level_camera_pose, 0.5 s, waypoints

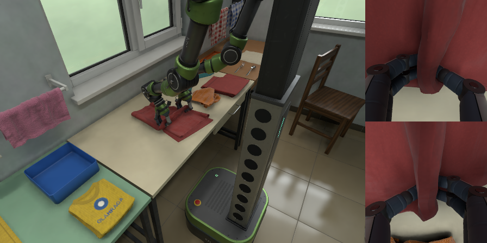R -13 814 1140, -7 100 5, -82 -9 57, 11, tips 0 -11 139, 12 17 143, -12 17 143. L -133 813 994, 0 100 1, 82 1 -57, 5, tips 0 10 142, 12 -12 144, -12 -12 144. Base. Camera 979, -2 62 78, 100 3 0
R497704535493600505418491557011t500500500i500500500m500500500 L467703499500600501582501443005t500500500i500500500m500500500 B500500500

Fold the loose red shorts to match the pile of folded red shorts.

R497704535492600506418490557014t500495504i500500502m500500502 L467704498500600500582500443000t500482491i500515494m500515494
